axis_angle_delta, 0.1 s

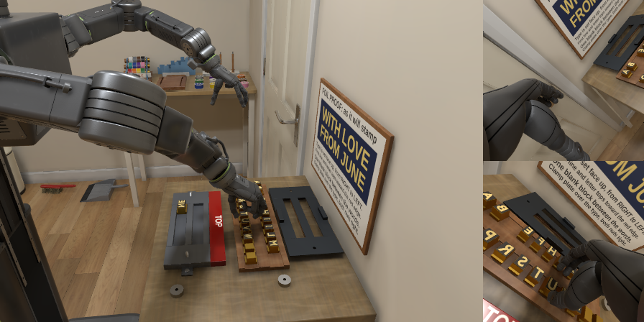R 543 -102 56, 0 0 -100, 100 -2 0, 32, tips 13 17 105, 20 62 106, 6 61 105, -8 34 55, -18 33 50. L 529 264 213, 0 0 -100, -97 26 0, 81, tips 13 10 103, 18 -89 104, 3 -90 105, -11 -90 102, -24 -88 86. Base. Camera 462 -766 555, 9 88 -47, 99 -11 0

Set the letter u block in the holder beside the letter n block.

right position: -0.1 0.1 -1.8; rotation: -0.07 0.15 0.99 0.5; gripper: 2.1; thumb: 0.0 0.5 0.0; index: 0.0 -0.7 -0.1; middle: 0.0 -0.5 0.0; little: 0.0 0.0 -0.1
left position: 0.0 0.0 0.0
base: 0.0 0.0 0.0
